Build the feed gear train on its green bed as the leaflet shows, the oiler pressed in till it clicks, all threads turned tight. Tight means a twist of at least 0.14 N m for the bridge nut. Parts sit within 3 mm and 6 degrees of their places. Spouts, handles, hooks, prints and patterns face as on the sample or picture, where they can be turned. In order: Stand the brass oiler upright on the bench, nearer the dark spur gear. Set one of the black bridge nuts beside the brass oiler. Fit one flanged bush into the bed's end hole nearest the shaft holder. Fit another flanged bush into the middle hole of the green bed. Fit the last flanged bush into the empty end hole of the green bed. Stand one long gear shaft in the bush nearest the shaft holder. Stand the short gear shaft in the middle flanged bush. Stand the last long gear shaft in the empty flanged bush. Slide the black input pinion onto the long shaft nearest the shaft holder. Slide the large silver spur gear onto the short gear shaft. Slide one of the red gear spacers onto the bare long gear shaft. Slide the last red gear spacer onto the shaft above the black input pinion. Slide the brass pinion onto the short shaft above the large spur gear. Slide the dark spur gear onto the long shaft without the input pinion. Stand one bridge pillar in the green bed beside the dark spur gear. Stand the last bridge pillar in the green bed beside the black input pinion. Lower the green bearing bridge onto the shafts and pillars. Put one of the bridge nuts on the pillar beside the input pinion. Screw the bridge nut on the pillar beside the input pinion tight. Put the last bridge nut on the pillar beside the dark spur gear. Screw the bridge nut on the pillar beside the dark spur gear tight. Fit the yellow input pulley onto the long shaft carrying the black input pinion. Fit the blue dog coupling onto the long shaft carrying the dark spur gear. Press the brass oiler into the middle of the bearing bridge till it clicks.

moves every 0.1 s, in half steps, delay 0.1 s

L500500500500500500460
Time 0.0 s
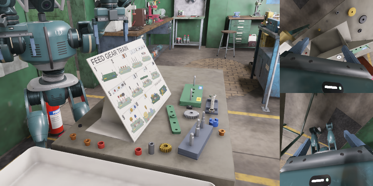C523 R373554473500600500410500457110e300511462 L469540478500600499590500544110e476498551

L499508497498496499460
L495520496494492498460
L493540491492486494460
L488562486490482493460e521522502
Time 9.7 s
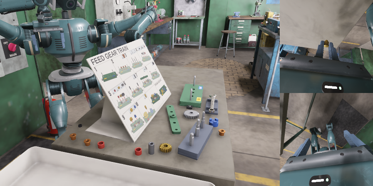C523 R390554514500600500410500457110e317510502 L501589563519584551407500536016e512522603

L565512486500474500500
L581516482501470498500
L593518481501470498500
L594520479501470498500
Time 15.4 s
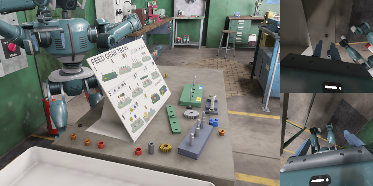C523 R390554514500600500410500457110e317510502 L463597488502600503421500562026e487531556

L499522493493510506500
L501514498495506502500
L501508498
L502506501
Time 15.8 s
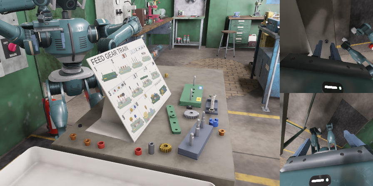C523 R390554514500600500410500457110e317510502 L462600487500600499425500566026e488533557

L502504501
hold
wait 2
L499508502
L499516502502498501500
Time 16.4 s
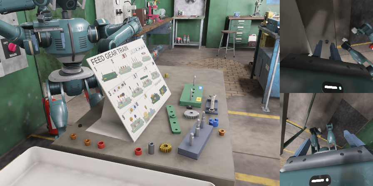C523 R390554514500600500410500457110e317510502 L463601487500600499425500566026e488534557

L501520503
L501518503
L502514501
L500508500
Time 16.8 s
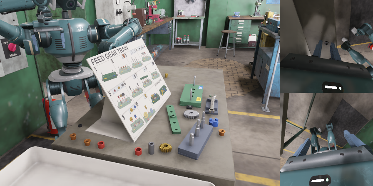C523 R390554514500600500410500457110e317510502 L463605488500600500424500565026e488536556

hold
hold
hold
L500500500500500500474
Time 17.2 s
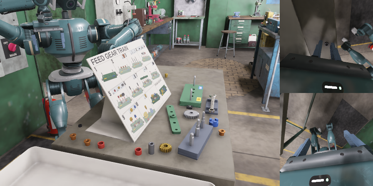C523 R390554514500600500410500457110e317510502 L463605487500600500424500565026e488536556

hold
hold
hold
hold
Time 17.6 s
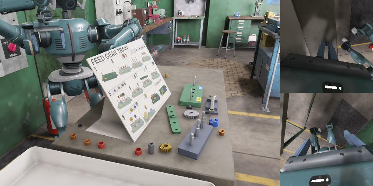C523 R390554514500600500410500457110e317510502 L463605487500600500424500565011e488536556

hold
L500492500500498500500
L502478501500496500500
L508462512498494499500
L517448531498490499500
L533450555500486500500
